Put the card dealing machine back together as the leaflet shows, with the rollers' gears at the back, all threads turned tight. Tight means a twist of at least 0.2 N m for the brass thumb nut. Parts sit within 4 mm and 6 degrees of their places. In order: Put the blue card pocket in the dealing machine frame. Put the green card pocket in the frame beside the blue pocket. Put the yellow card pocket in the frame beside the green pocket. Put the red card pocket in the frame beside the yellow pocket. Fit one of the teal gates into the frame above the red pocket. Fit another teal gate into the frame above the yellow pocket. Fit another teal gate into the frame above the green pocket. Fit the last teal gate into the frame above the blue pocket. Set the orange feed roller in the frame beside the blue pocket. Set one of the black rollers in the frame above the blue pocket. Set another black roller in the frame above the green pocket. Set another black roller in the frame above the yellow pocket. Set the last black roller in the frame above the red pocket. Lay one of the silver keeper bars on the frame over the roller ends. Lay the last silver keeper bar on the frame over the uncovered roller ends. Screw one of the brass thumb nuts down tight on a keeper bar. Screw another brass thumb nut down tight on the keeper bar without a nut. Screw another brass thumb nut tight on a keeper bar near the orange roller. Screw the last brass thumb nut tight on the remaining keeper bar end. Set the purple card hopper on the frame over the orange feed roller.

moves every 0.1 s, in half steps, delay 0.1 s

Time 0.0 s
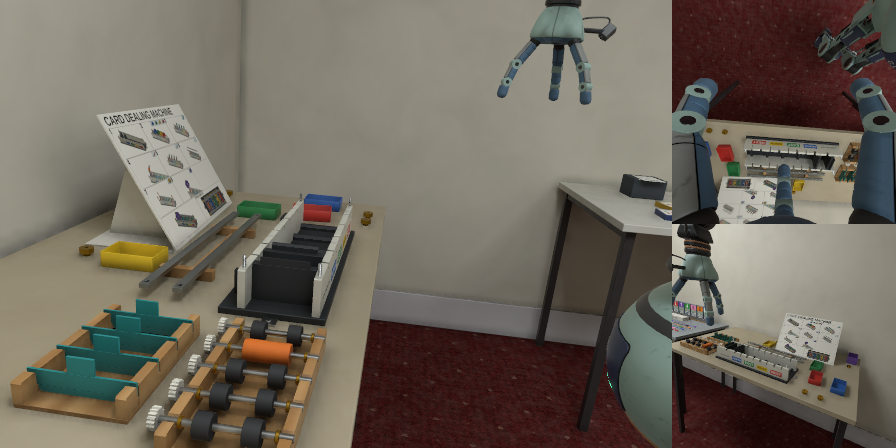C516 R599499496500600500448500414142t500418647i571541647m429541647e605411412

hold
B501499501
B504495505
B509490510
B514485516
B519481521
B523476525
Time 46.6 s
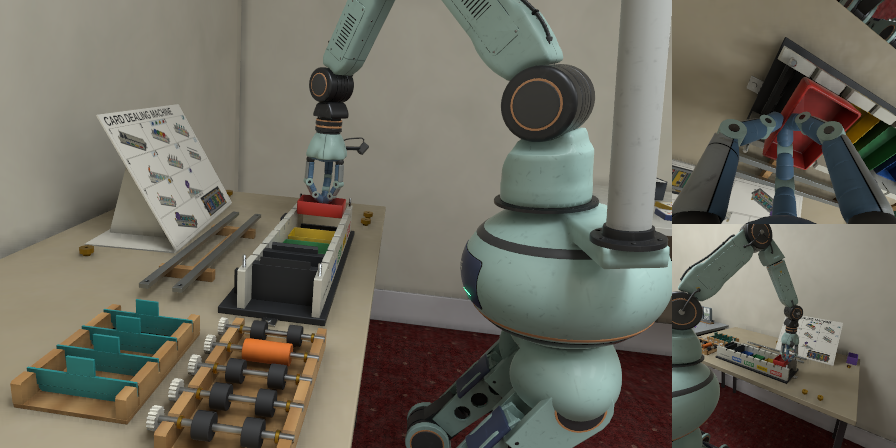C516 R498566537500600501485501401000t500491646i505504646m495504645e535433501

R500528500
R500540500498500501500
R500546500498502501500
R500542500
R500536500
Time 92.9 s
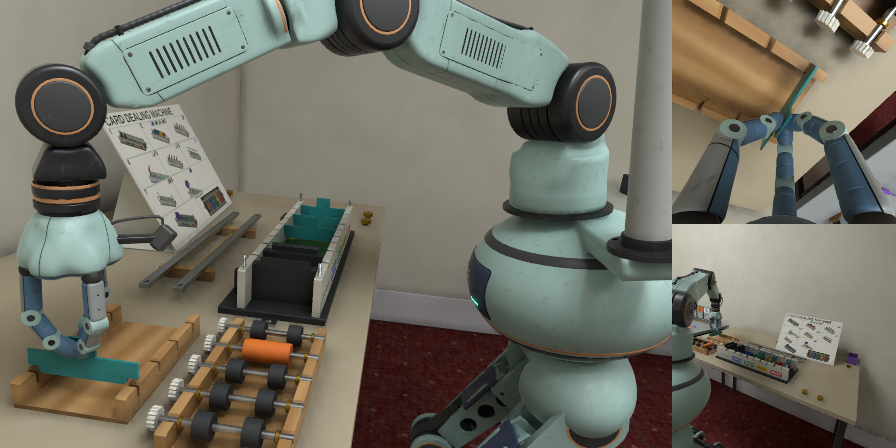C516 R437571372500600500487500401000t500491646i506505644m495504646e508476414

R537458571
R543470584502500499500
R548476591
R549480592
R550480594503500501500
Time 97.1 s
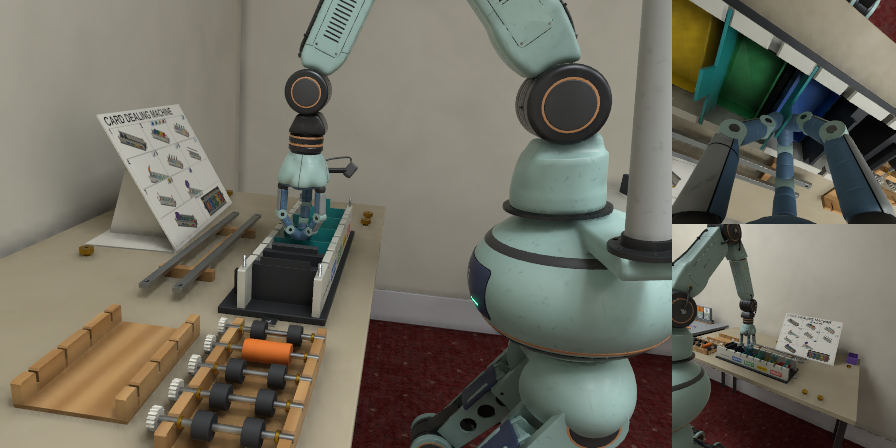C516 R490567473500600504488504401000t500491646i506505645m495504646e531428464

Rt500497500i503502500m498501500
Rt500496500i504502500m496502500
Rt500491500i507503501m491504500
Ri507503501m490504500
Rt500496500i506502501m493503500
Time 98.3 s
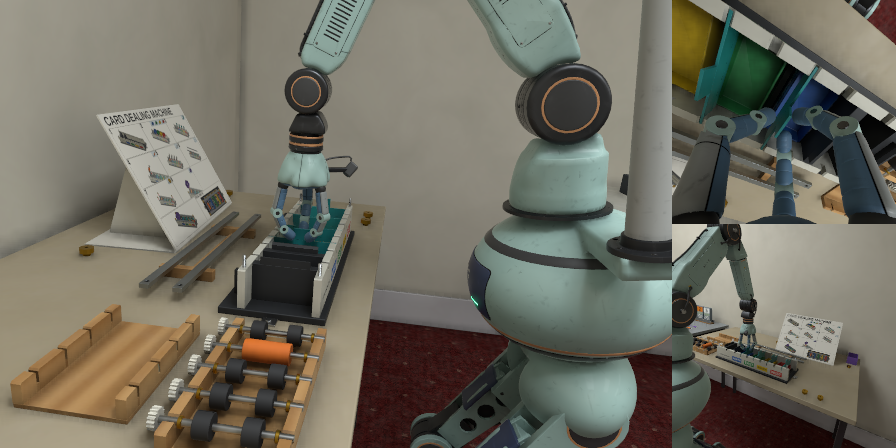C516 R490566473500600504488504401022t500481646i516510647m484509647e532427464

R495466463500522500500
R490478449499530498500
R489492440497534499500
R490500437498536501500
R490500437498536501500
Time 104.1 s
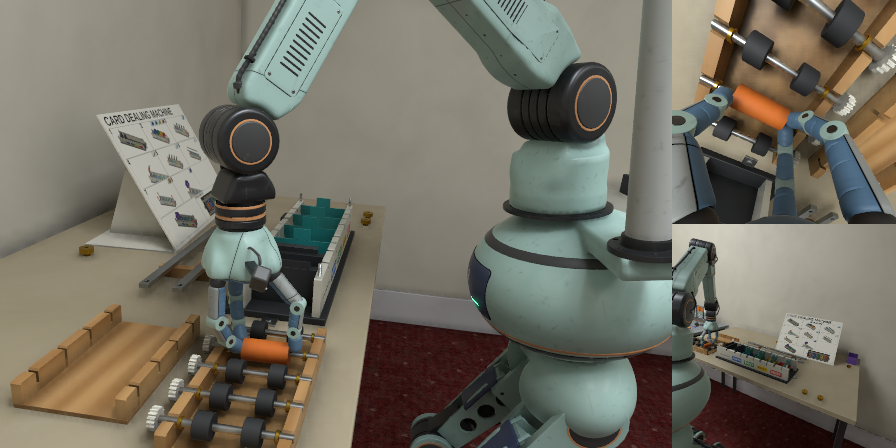C516 R478579395505600499401505512041t500435646i508506647m492507647e518447424

hold
hold
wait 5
R498482501
R499462503
R501442512
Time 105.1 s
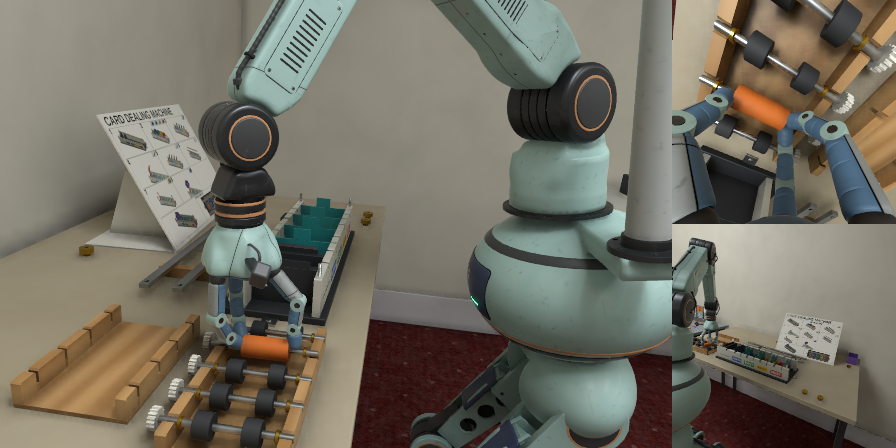C516 R478578395505600499401505512040t500436646i508506646m492506647e519446425

R502434525
R501436545
R502446565
R504458579501500502500
R503464589
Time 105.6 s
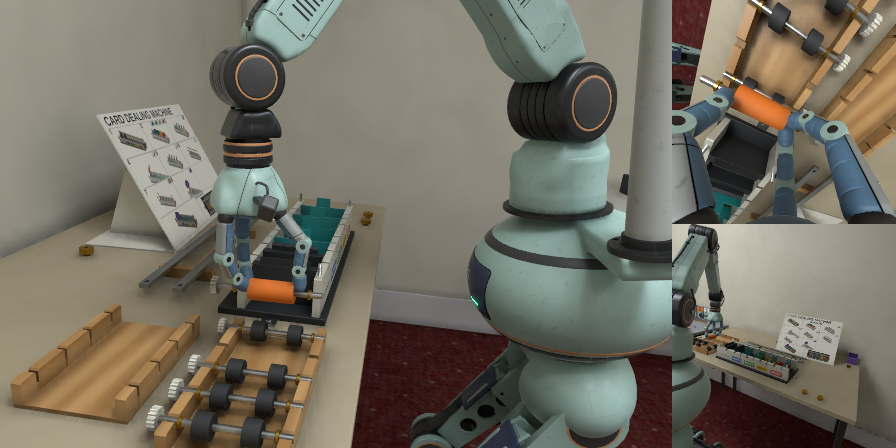C516 R478562406505600499401505512040t500436646i508507647m493507647e526435433

R503470596i476481479m524482478
R504476600
R505482602
R505488602501500502500
R505500598
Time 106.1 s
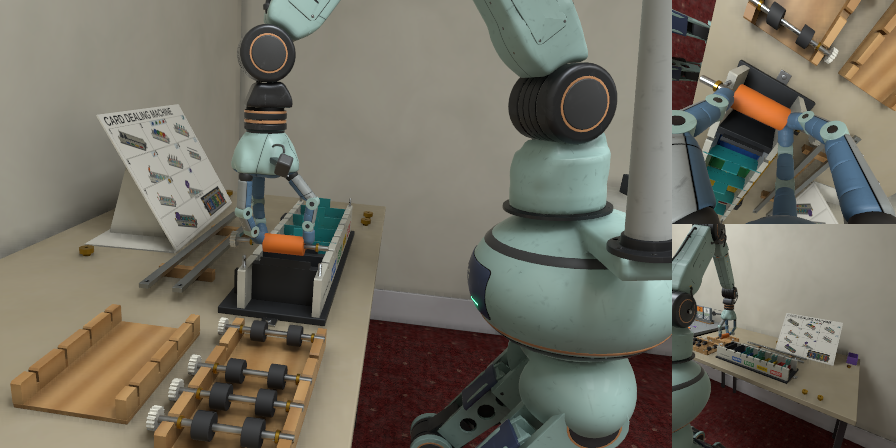C516 R479555433504600499401504512040t500436646i508507647m492507647e532427446

R504514586
R502526554
R499530524
R500520507
hold
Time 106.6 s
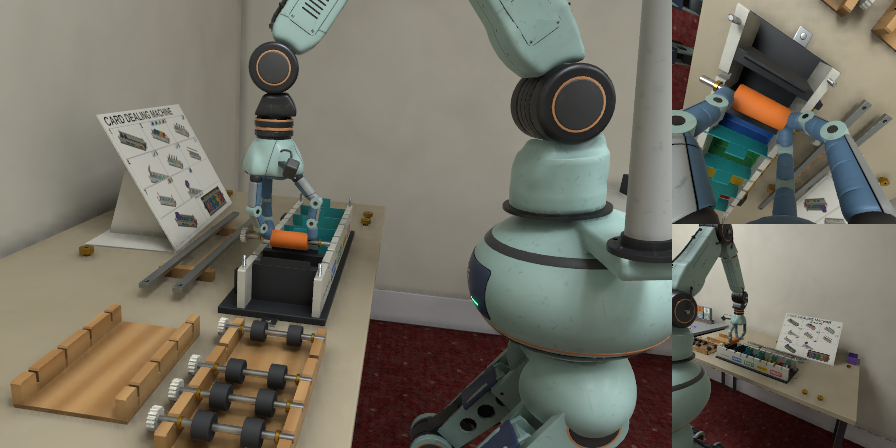C516 R480560448503600499401503512040t500436646i508507647m492507647e531427454

hold
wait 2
R502506499500502500500
R502512499
R502516499
R500516500
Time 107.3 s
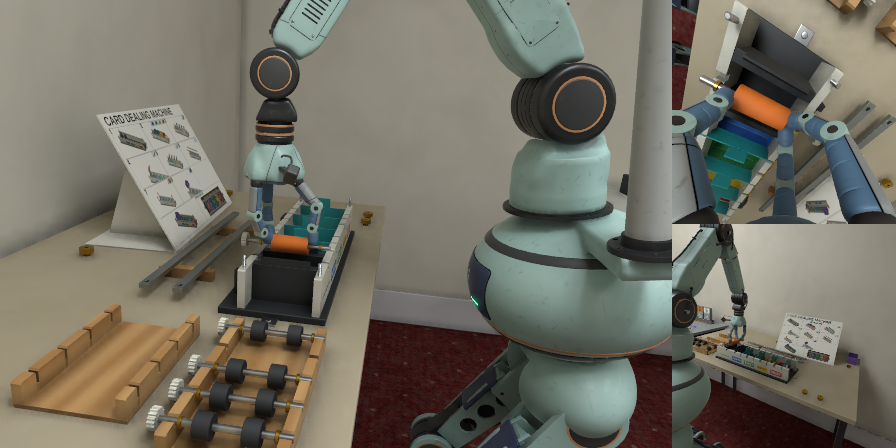C516 R480561448503600499401503513040t500436646i508507647m492507647e529429454

R500518500
R500518500
R500518500
R500516500
R500518500
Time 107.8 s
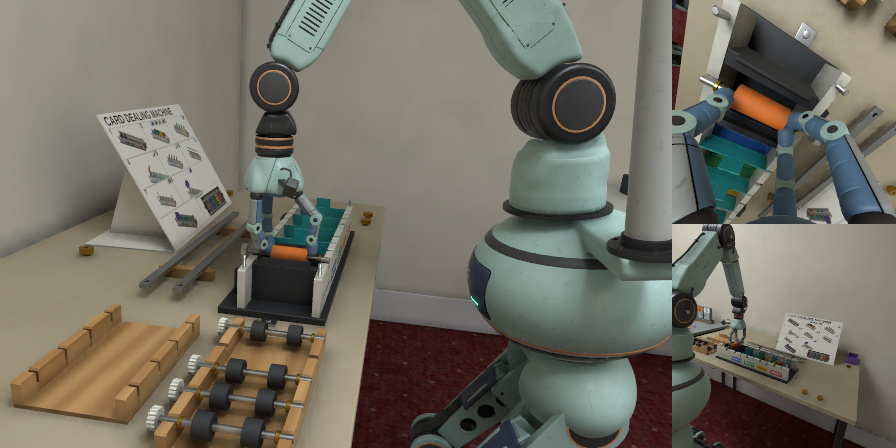C516 R480567448503600499401503513040t500436646i508507647m492507647e526431453

R500516500
R500510500
Ri476480478m524481478
hold
hold
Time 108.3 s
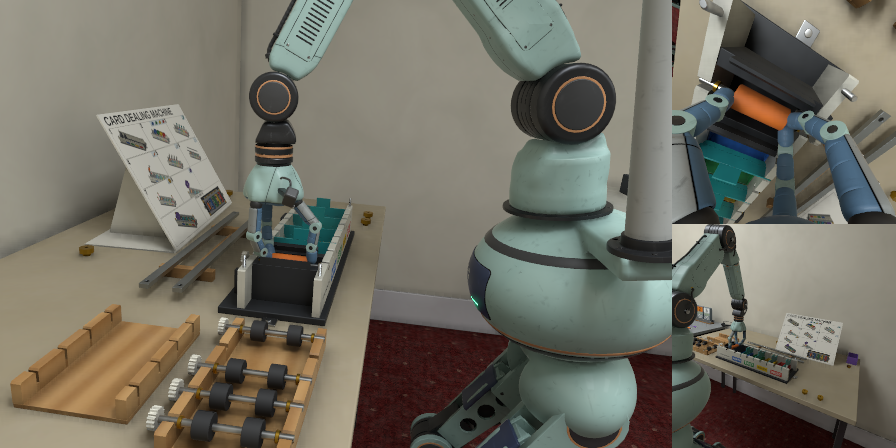C516 R480570448503600499401503513040t500436646i508506647m493507647e524433453

Rt500490499i503502500m497502500
Rt500488498i504503500m496503500
Rt500486497i506504500m494504500
Rt500489498i504503501m496502501
Rt500493499i500500501m500500501
Ri498498500m502498500
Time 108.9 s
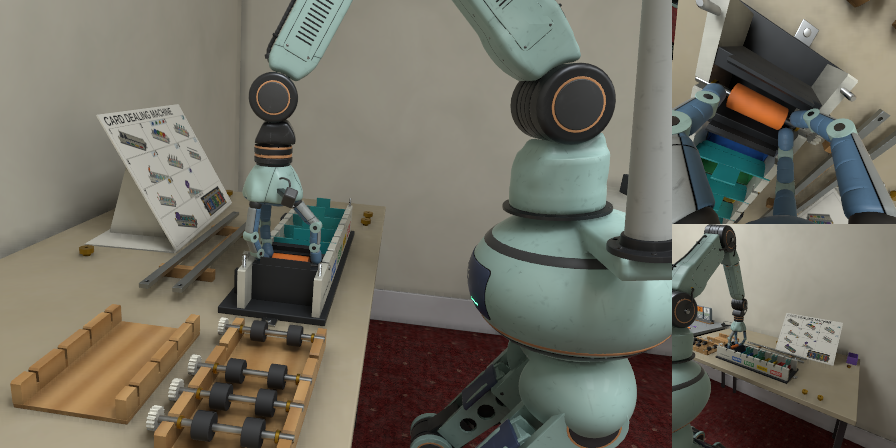C516 R479570448503600499401503513054t500427645i512510647m488509647e524433453

Rt500494500i497498500m503498500
hold
Rt500493499
Rt500489497
Rt500485495
Rt500482493
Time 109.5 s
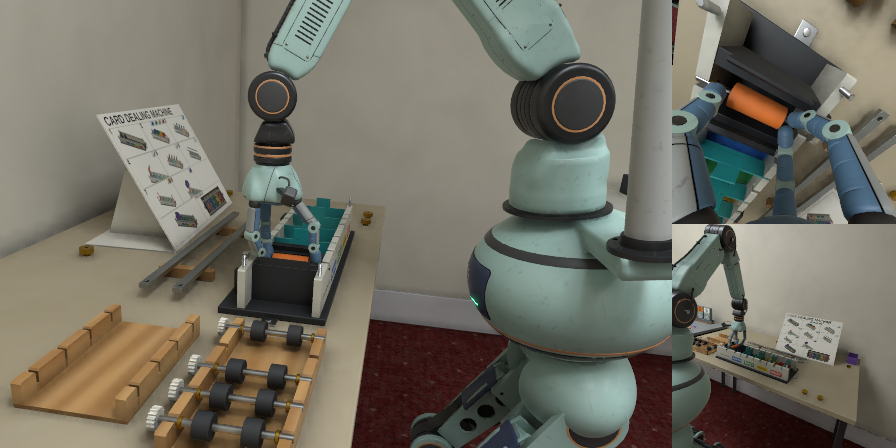C516 R479569448503600499401503513049t500427647i510508647m491508647e524433453

R504500499t500482492
R506482498t500482492
R508462494500500500500t500482492
R502448477t500503501i501500500m499500500
R496452454499500498500t500515506
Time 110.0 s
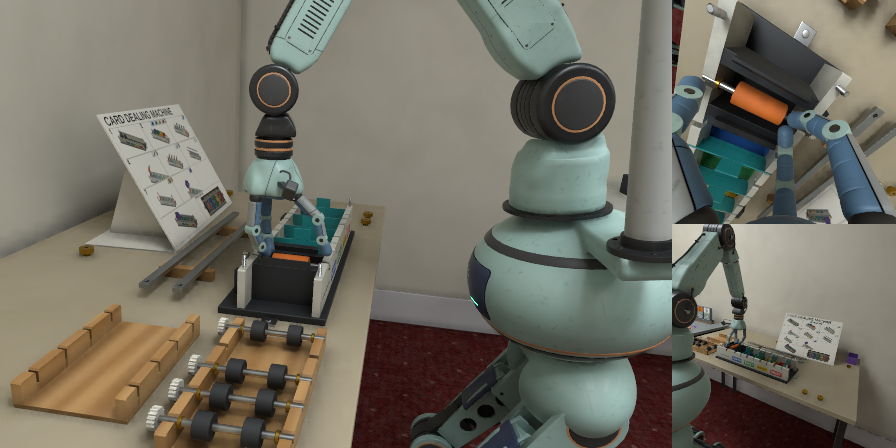C516 R480566448502600499401503513061t500409639i510507647m491507647e527431453

R490472427t500518507i502499500m498499500
R489494407501500497500t500512505
R491512396499500496500t500506502
R490518394t500503501
R491522391498500497500
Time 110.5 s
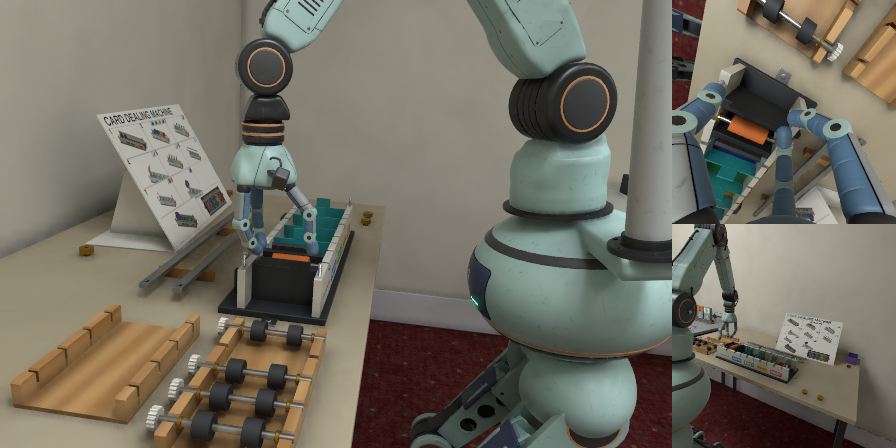C516 R478560428504600500401504513050t500427647i511507647m489506647e528430445

R490522394
R489522392498500497500
R491520391
R491520391499498498500
R491520391499498498500
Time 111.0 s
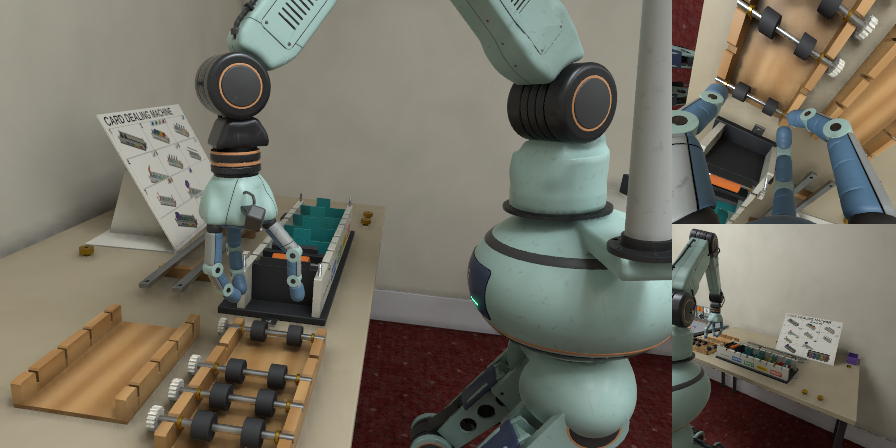C516 R475566399507600499401507513049t500428647i511507647m489506647e523440429

R489522392498500497500
R489522392498500497500
R489520397
R491518403499500498500
R493514423
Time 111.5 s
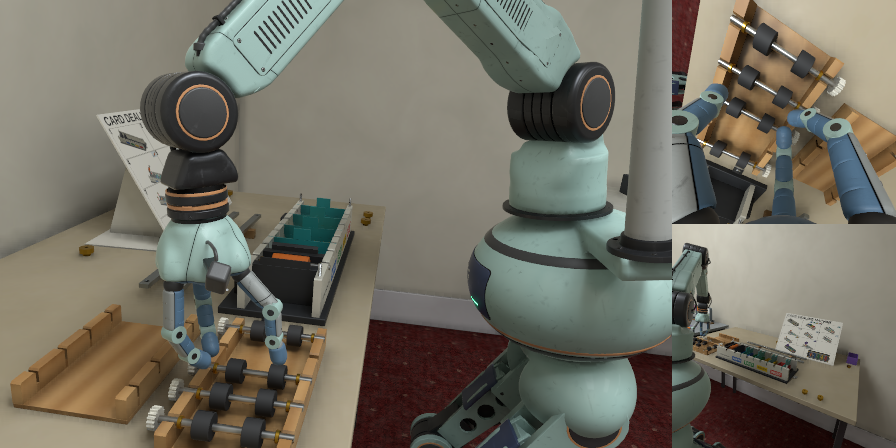C516 R473571370510599499401510512049t500428647i511507647m489506647e519454413

R494510451
R497504478
hold
R500500500499500498500
hold
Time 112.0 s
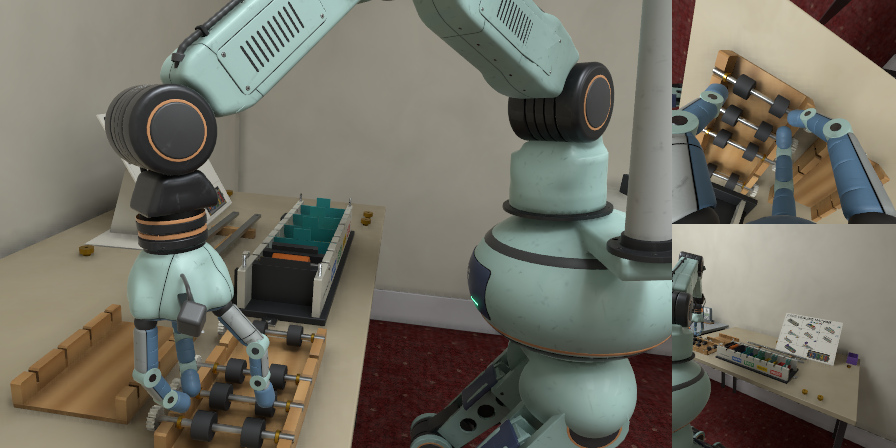C516 R472574358511599499401511512049t500428647i511507647m489506647e518461406

hold
Rt500512500
Rt500523503
Rt500523502
Rt500523499
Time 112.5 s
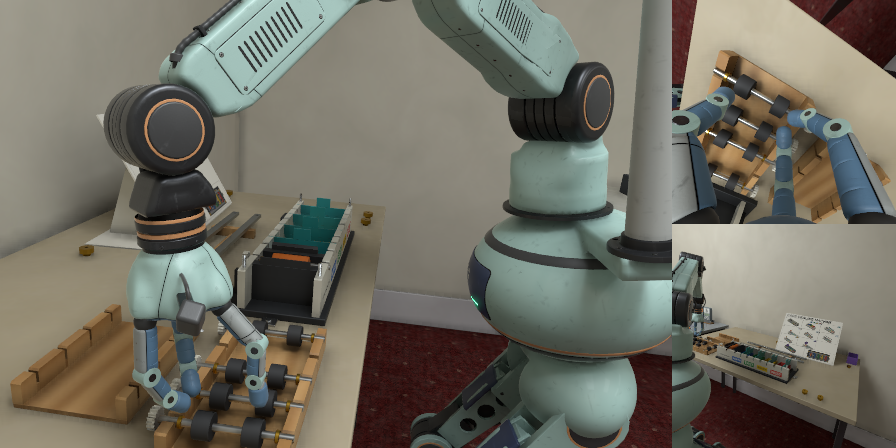C516 R472574358511599499401511512042t500440648i511507647m489506647e518462407

Rt500518498
hold
Rt500505499
hold
hold
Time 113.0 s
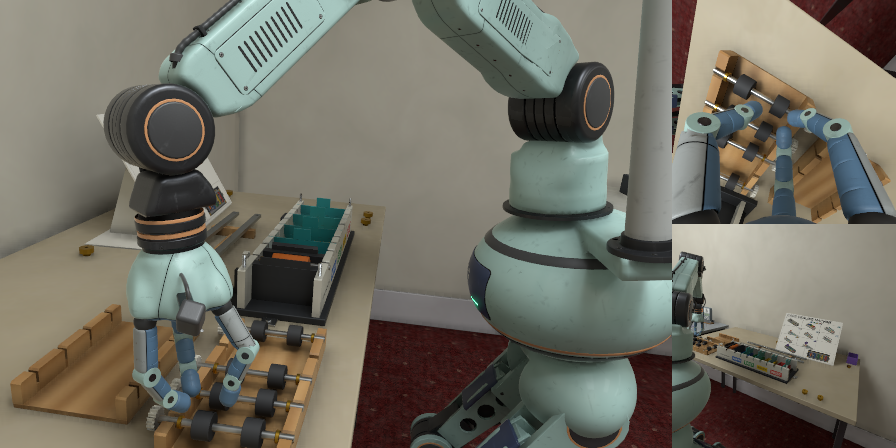C516 R472574358511599499401511512024t500466647i511507647m489506647e518462407

R500506500
R500512500
R500518500
R500520500
R499520498
R499518498
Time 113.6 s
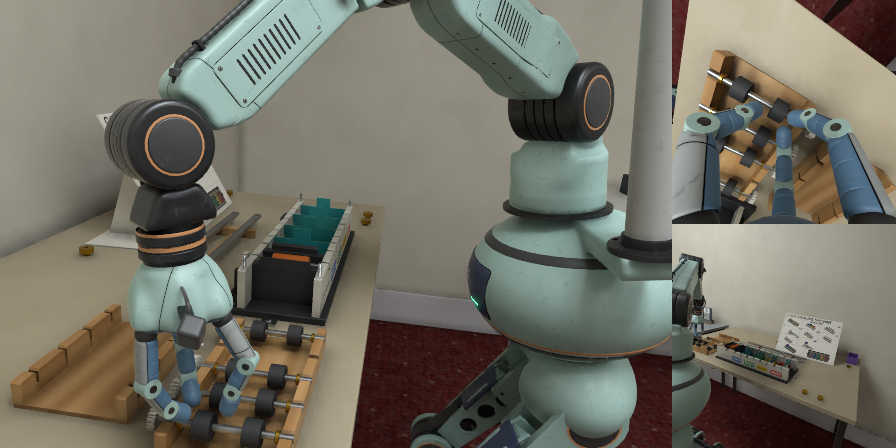C516 R472576358512599499401512512024t500466647i511507647m489506647e518464406

R500512500
hold
hold
hold
Rt500505500i495497500m505497500
hold
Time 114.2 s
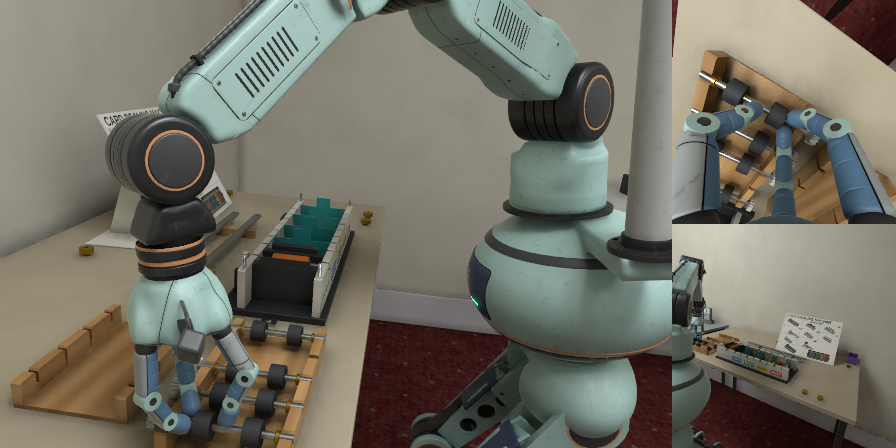C516 R472580358511599499401511512024t500466647i511506647m489506647e517466405

Rt500505500i495497500m506497500
Rt500505500i495497499m505497499
Rt500505500i499500499m502499499
Rt500505498i492496495m508496495
Rt500513495i482490488m518490488
Rt500520491i474485480m526485479
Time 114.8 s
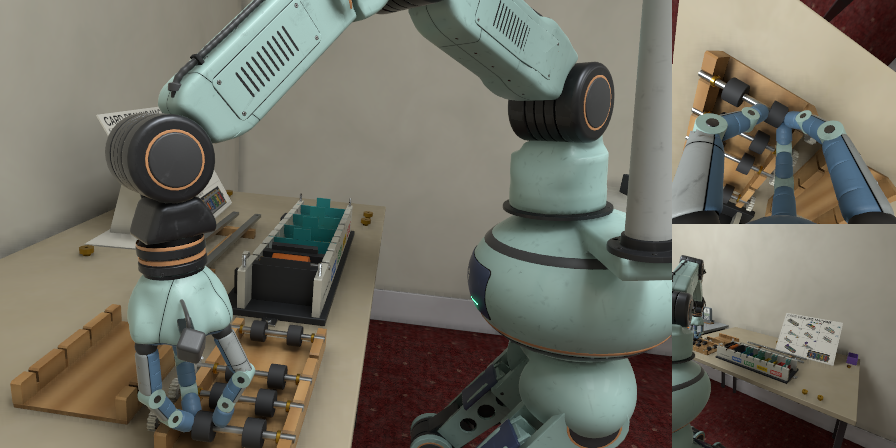C516 R472579358511599499401511512014t500473647i508504647m493504648e517465405

Rt500521490i472485478m528484477
hold
hold
R500482500
R499460503
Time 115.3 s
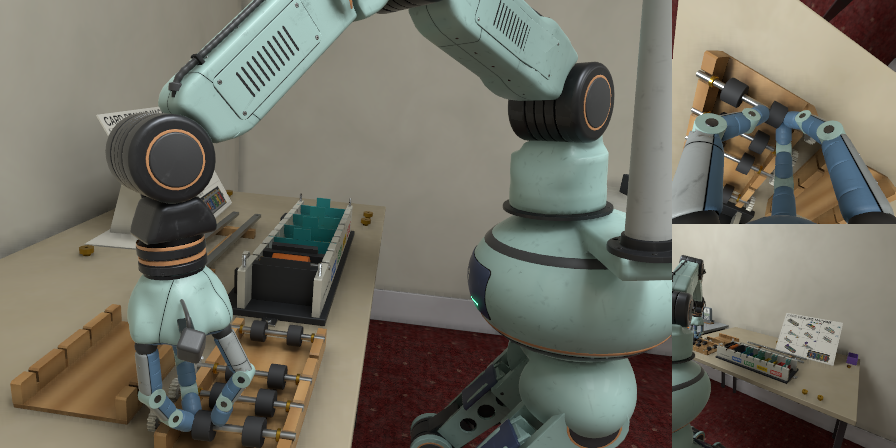C516 R472579358511599499401511512012t500474646i507504647m493504648e517465405

R502440513
R504434531
R506440556500500500500
R505452576
R507466591
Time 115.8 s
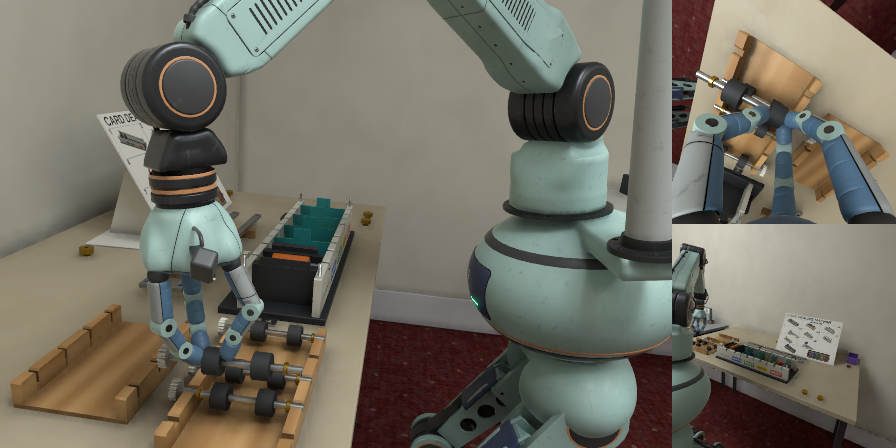C516 R472565364511599498401511512012t500474646i507504647m493504648e520453412

R508476600
R509484604501500502500
R508488607
R509490609
R508490607
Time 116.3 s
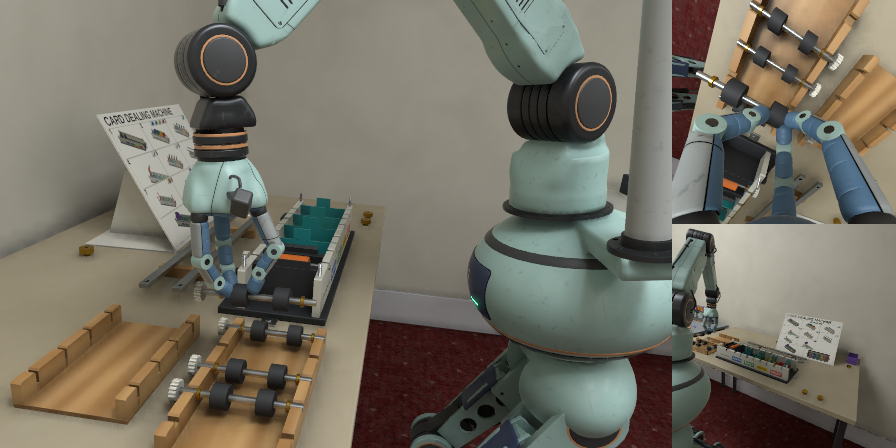C516 R475559394510600498401510512012t500474646i507504647m493504648e524439427

R508490607
R508490610
R508490610
R509490609503502501500
R509490609
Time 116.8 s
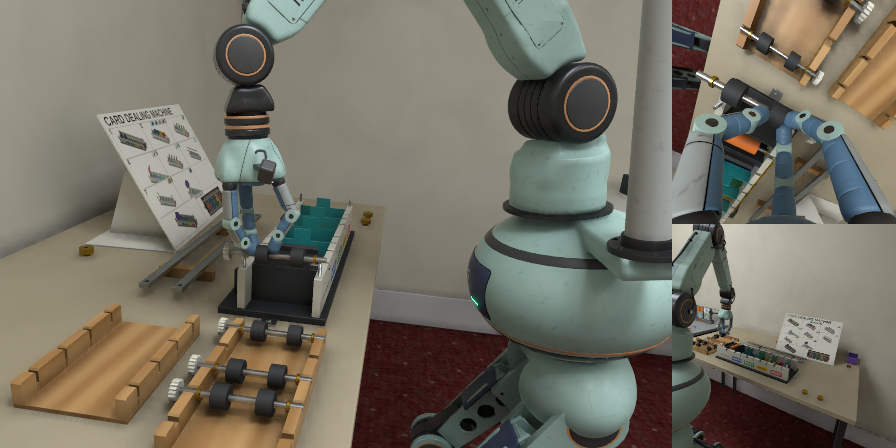C516 R477556424510600498401510513012t500474646i507504647m493504648e528431442

R508490607
R508492610
R508496607
R508508603
R506522592
